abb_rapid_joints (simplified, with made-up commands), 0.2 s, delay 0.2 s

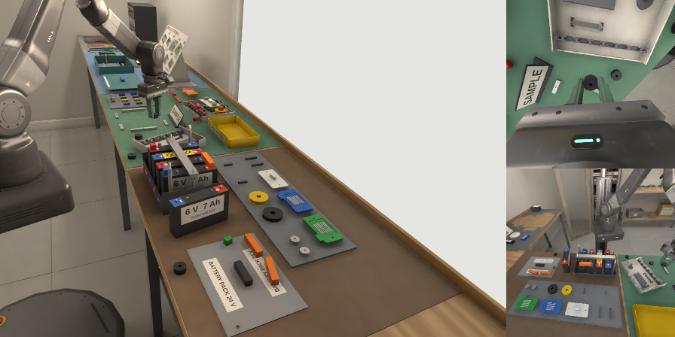R joints -27 48 80 0 52 -82, 570 187 935, -1 -1 -100, -95 -33 1, 26. Torso joints 519. Base. Camera -27 -1010 1433, 60 64 -48, 75 -66 8
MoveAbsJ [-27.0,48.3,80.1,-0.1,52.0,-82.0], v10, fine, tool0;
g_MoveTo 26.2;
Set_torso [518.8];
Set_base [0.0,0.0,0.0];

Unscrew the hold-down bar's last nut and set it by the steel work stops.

MoveAbsJ [-27.4,55.1,80.6,-0.1,44.0,-77.8], v150, fine, tool0;
g_MoveTo 0.0;
